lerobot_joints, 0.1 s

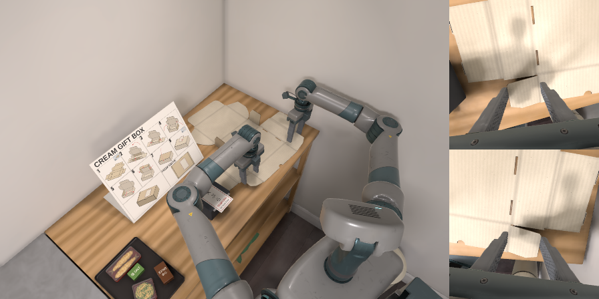R joints 77 63 -72 84 88 -96 12, 611 -508 43, -4 7 -100, 13 -99 -7, 66. L joints 85 -7 -86 76 86 -89 90, 567 -196 41, -2 -8 -100, 14 -99 8, 66. Torso joints 623. Base. Camera 9 372 1182, 50 -39 -77, -61 -79 0
{"right_j1.pos": 76.6, "right_j2.pos": 62.6, "right_j3.pos": -71.9, "right_j4.pos": 83.7, "right_j5.pos": 87.6, "right_j6.pos": -96.2, "right_j7.pos": 12.4, "right_grip.pos": 52, "left_j1.pos": 85.0, "left_j2.pos": -6.9, "left_j3.pos": -85.5, "left_j4.pos": 75.7, "left_j5.pos": 85.6, "left_j6.pos": -89.1, "left_j7.pos": 90.3, "left_grip.pos": 52, "t1.pos": 623.4, "forward.pos": 0.0, "left.pos": 0.0, "turn_left.pos": 0.0}

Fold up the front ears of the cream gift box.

{"right_j1.pos": 77.5, "right_j2.pos": 62.2, "right_j3.pos": -68.4, "right_j4.pos": 81.6, "right_j5.pos": 97.1, "right_j6.pos": -98.7, "right_j7.pos": 11.4, "right_grip.pos": 50, "left_j1.pos": 85.1, "left_j2.pos": -5.6, "left_j3.pos": -81.0, "left_j4.pos": 77.9, "left_j5.pos": 85.0, "left_j6.pos": -83.7, "left_j7.pos": 90.7, "left_grip.pos": 50, "t1.pos": 622.4, "forward.pos": -0.1, "left.pos": 0.0, "turn_left.pos": 0.0}
